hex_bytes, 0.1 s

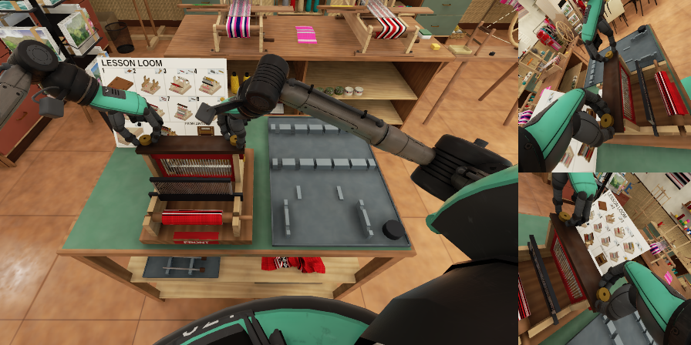R -56 387 404, 0 100 1, -57 -1 82, 26, tips 14 26 124, 24 66 125, 6 68 126, -9 40 59, -22 40 54. L -272 387 406, -1 100 0, -91 -1 -41, 25, tips 15 -27 124, 24 -67 125, 5 -67 125, -9 -40 60, -21 -40 54. Base. Head -20 51. Camera 1427, 1 79 62, 100 -1 0

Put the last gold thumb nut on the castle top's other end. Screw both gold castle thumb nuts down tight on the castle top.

7FC7F97FE8047FC544B558008008008008008008008008008008008008008008008008008007F5807551B407FF8128028008008008007EF7FF800800800800800800800800800800800
